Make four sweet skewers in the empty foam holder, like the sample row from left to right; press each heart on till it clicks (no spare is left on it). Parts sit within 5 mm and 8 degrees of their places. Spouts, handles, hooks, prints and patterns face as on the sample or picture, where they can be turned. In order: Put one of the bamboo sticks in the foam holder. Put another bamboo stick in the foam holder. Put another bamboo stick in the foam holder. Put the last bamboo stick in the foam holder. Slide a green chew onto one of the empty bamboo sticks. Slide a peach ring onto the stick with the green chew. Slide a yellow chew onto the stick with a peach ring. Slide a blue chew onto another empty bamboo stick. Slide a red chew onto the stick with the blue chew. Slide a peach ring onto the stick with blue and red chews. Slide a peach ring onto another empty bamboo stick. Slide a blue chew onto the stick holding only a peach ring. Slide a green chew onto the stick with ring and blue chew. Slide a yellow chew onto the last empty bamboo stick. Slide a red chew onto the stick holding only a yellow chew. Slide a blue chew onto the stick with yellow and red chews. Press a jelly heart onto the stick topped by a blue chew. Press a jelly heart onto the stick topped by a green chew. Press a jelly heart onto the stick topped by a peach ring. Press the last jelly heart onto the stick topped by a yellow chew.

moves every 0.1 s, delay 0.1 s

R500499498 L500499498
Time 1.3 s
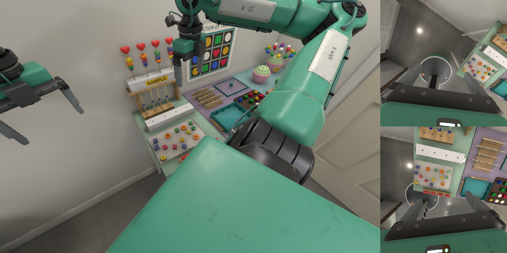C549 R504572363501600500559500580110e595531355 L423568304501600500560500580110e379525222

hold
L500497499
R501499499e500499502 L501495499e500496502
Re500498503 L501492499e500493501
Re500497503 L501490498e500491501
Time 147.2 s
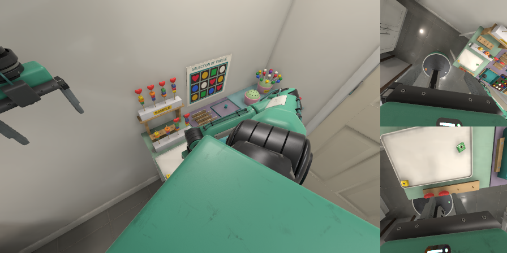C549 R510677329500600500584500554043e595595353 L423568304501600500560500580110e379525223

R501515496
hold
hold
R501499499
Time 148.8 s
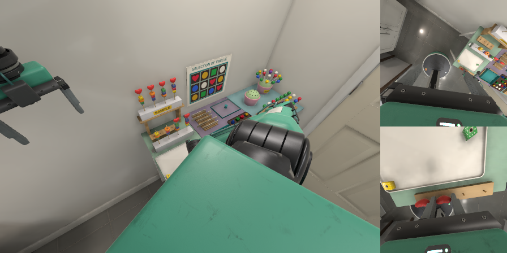C549 R510691329500600500584500554037e595604348 L423568304501600500560500580110e380525222

hold
R500499499500500500494
hold
R500497499
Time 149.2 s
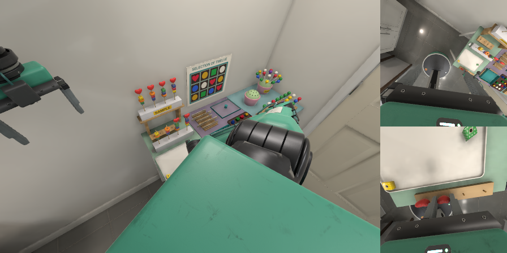C549 R510691329500600501584500554030e595604348 L423568304501600500560500580110e380525222

R500485499500500500497
R499471500
R494463506
R488460514
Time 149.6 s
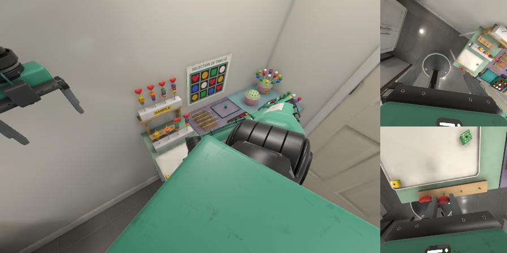C549 R509681330500600501584500554029e595598351 L423568304501600500560500580110e379525222

R480463526
R474467533
R471469537
R470470538
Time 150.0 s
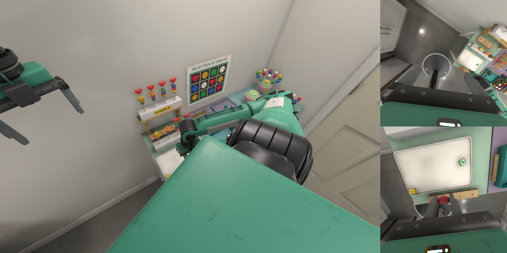C549 R499667344500600500584500554029e589596356 L423568304501600500560500580110e380525222

R470471538
R470471538
R470473538
R470475539
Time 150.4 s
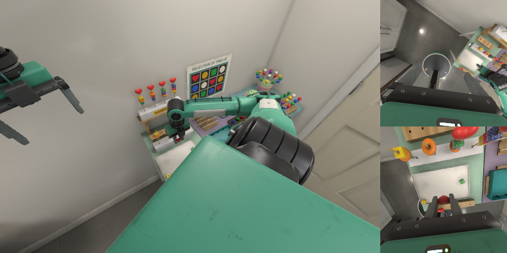C549 R486655361500600500584500554029e579602360 L423568304501600500560500580110e380525222

R469477539
R470480539
R475487532
R482492523
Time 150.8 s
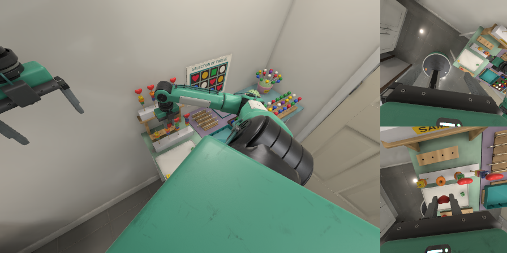C549 R474647377500600500584500554029e565606363 L424568304501600500560500580110e380525222

R490496511
hold
hold
hold
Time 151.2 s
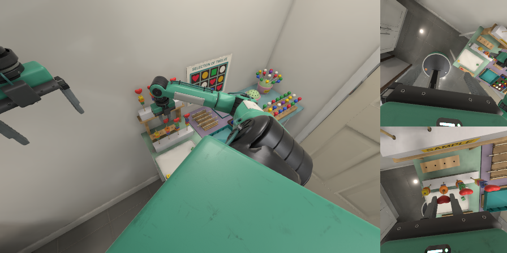C549 R471646380500600501584499554032e561607364 L424568304501600500560500580110e380525222

R501505498
R500511498
R500512497499500500500
R501510498499500500504
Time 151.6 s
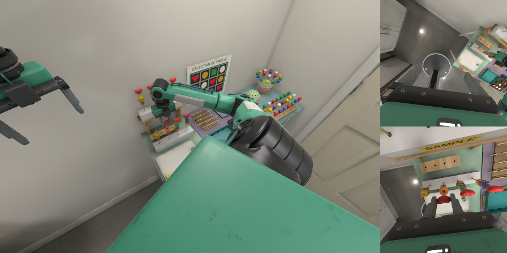C549 R471650380500600500584500554034e562608363 L424568304501600500560500580110e380525222

R501509499
R501509499
R501509499
R501508499
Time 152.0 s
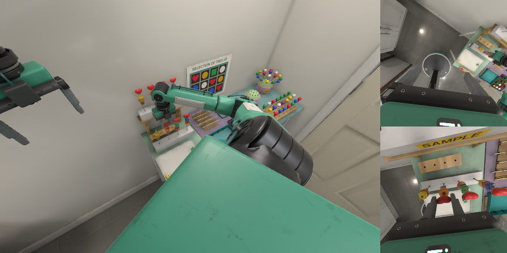C549 R471654380500600500584500554035e562609363 L424568304501600500560500580110e380525222

R501508498500500500504
hold
hold
hold
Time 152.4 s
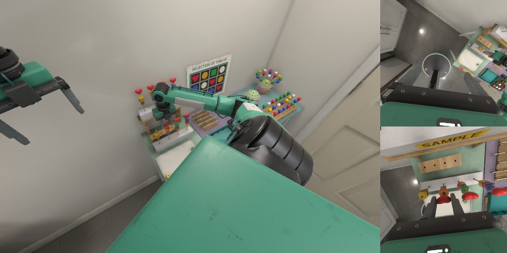C549 R471654381499600501584500554035e562609363 L423568305501600500560500580110e380525223

hold
R501502498
R500497498
R500496498
hold
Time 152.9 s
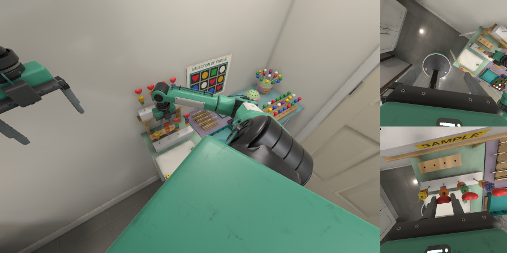C549 R471653380500600500584500554035e562609363 L424568304501600500560500580110e380525222

hold
hold
hold
hold
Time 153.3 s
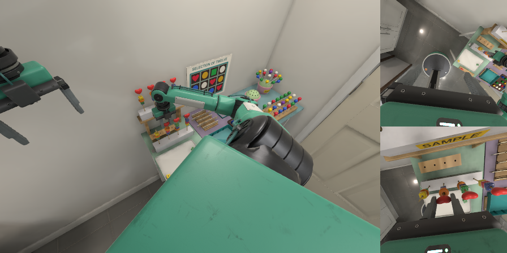C549 R471653380500600500584500554035e562609363 L424568304501600500560500580110e380525222

R500502499
R500503499500501500510
R500502498500500500508
R500501498500500500500
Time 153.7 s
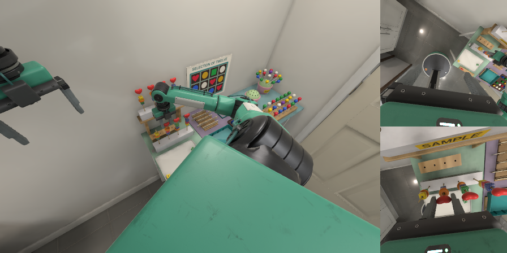C549 R471654380500600500584500554044e562609363 L424568304501600500560500580110e380525222

hold
R502498497
R509497486
R517497473
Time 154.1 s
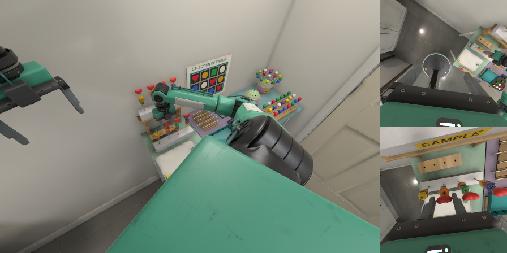C549 R472654379500600500584500554043e564609362 L424568304501600500560500580110e380525222

R522502461
R525509453
R524515450
R522519450
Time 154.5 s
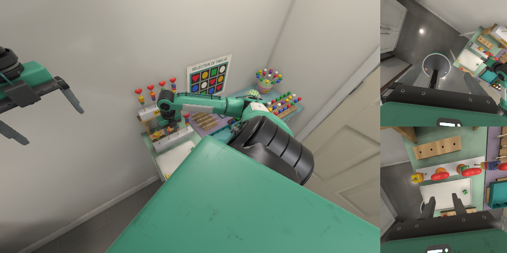C549 R481657362500600501584500554043e575607359 L424568304501600500560500580110e380525222

R521521450
R522522450
R522522450
R522521451500500500500
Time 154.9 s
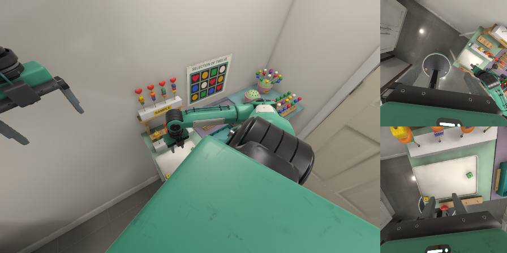C549 R490666342500600500584500554043e583608354 L423568304501600500560500580110e380525222

R521522452
R518523457
R512525472
R506524487
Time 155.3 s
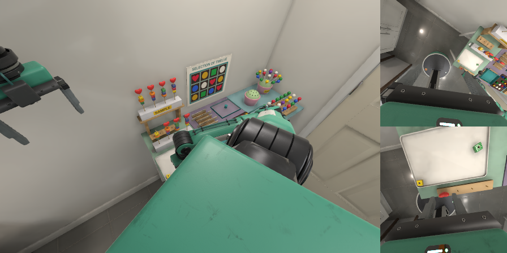C549 R498676323500600500584500554043e587613348 L423568304501600500560500580110e380525223

R502516496
hold
hold
hold
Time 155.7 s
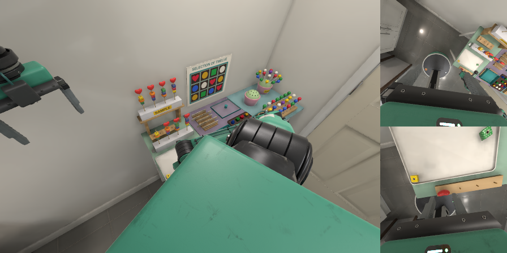C549 R499681322500600500584500554043e587614347 L423568304501600500560500580110e380525222

R499509500
R499519500
R500520500
R500515500
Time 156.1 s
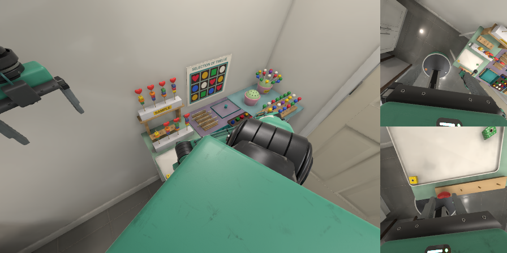C549 R499687322500600500584500554043e587617345 L423568304501600500560500580110e380525223

R500510499
R500505498
R501502498
hold
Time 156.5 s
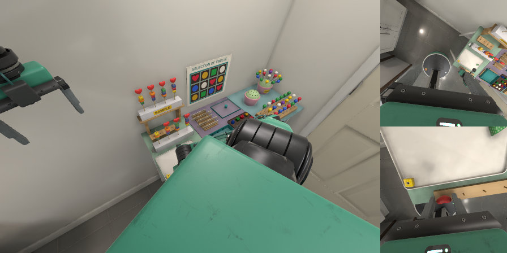C549 R498691322500600500584500554043e587618344 L423568304501600500560500580110e380525223

hold
R500499499501500500494
hold
hold
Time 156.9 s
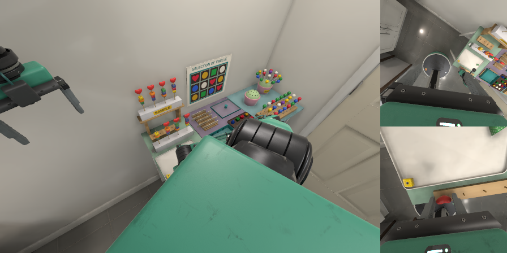C549 R499691322500600501584500554043e587618344 L423568304501600500560500580110e380525223

hold
hold
R500499499500500500494
hold
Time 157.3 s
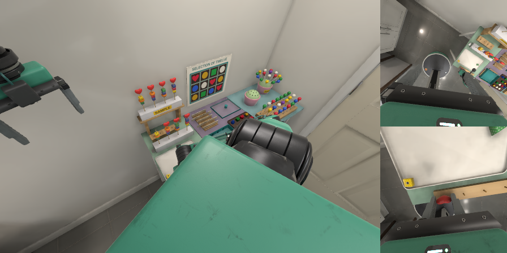C549 R499691322500600501584500554034e587618344 L423568304501600500560500580110e380525223

R500499499500500500494
hold
hold
R500496499
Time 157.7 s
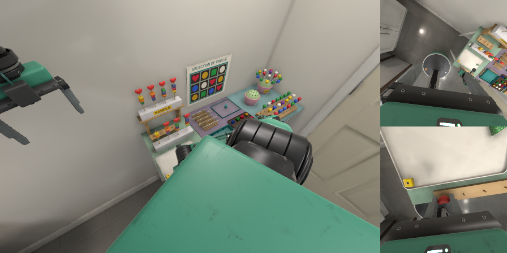C549 R498691322500600500584500554030e587618344 L423568304501600500560500580110e380525223

R500485499
R499471500
R494462506
R487460515
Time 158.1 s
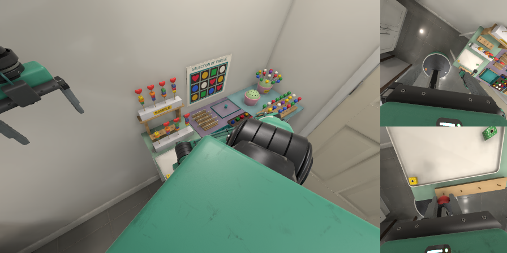C549 R497681323500600501584500554029e586615347 L423568304501600500560500580110e380525223

R479463525
R472466532
R469469535
R469470536
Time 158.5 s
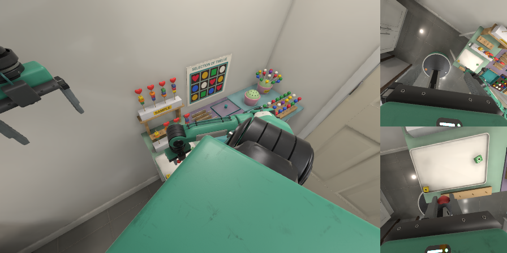C549 R487666336500600501584500554029e578614353 L423568304501600500560500580110e380525222

R469471536
R468471537500500500500
R468473537
R468475537
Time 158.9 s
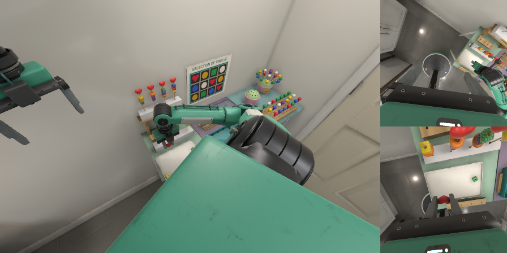C549 R473655353500600500584500554029e565615358 L424568304501600500560500580110e380525222

R467478538e465490516
R467480537e466484518
R474486532e471489512
R481492522e478497506
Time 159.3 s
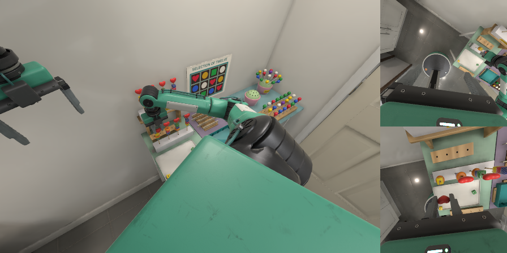C549 R460647368500600500584500554029e551611364 L424568304501600500560500580110e380525222

R490496511
hold
R501499499500500500496
hold
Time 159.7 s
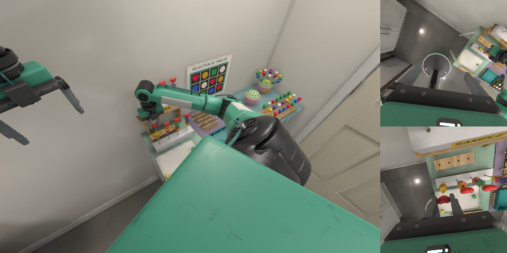C549 R458646372500600500584500554033e548610365 L424568304501600500560500580110e380525222

hold
hold
R500499498501500500504
hold
hold
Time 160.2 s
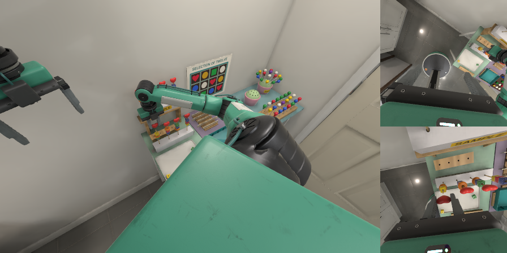C549 R458646372500600501584499554035e548610365 L424568304501600500560500580110e380525222

R501499499500500500504
R500502499
R499508499499500501500
R499512498
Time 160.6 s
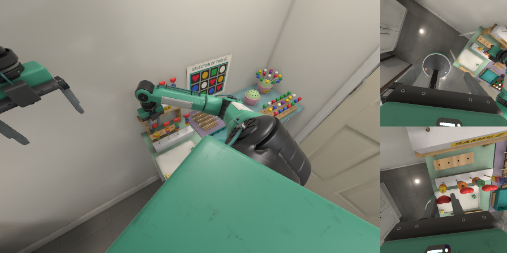C549 R458647372500600500584500554035e549611365 L424568304501600500560500580110e380525222

R499511498
R500510498
R500509498
R501509498
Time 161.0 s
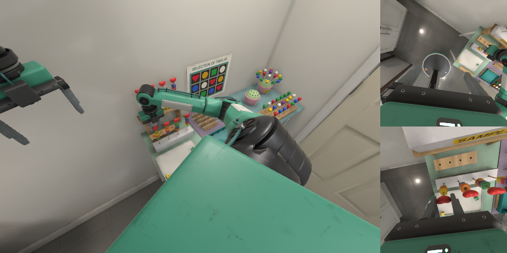C549 R457653372500600500584501554035e549613364 L424568304501600500560500580110e380525222

R501508499
R501508499
hold
hold
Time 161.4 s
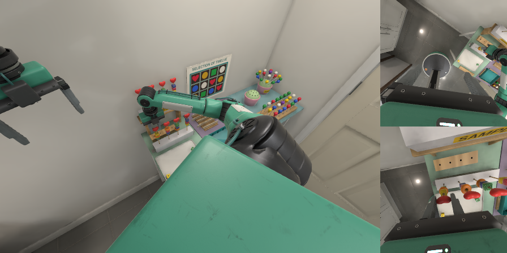C549 R457654372499600500584501554035e549613364 L424568304501600500560500580110e380525223

R501503498
R501498498
R500497498
R500497498
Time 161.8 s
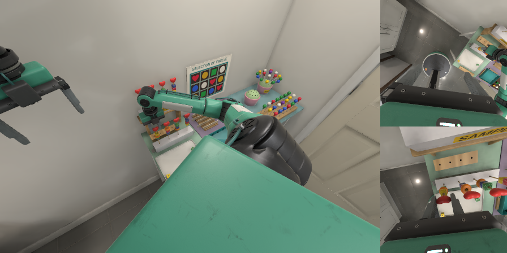C549 R457653372499600500584501554035e549613363 L424568304501600500560500580110e380525222

hold
hold
hold
hold
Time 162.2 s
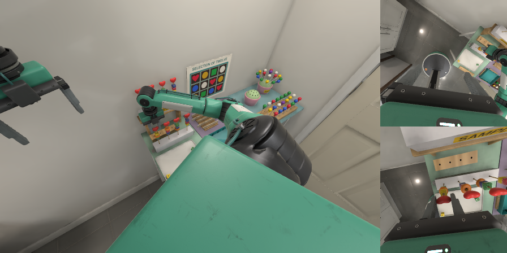C549 R457653371500600500584500554035e549613364 L424568304501600500560500580110e380525222

R500501499
R500503499500500500514
hold
hold
